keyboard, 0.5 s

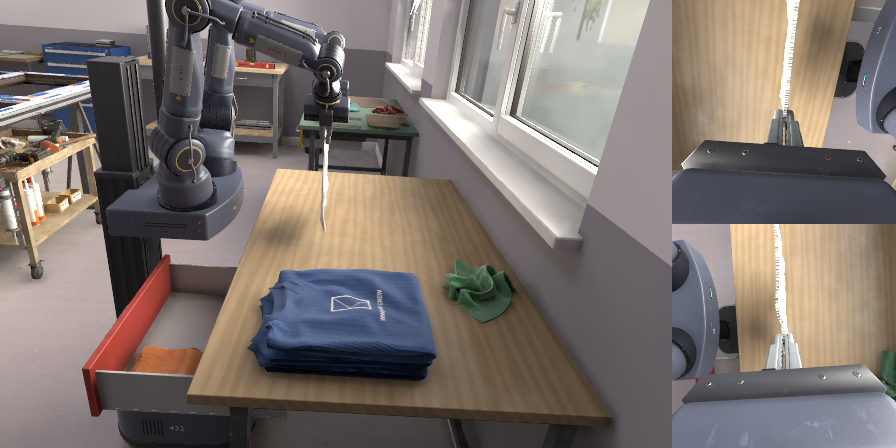R -8 299 1212, 1 89 46, 100 0 -1, 3. L -4 302 1466, 0 99 -14, -100 0 1, 3. Base. Camera 1421, 3 41 91, 100 -7 0

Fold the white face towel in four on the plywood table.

R> d2 f34 w1 k3 x2 L> d1 f31 x3
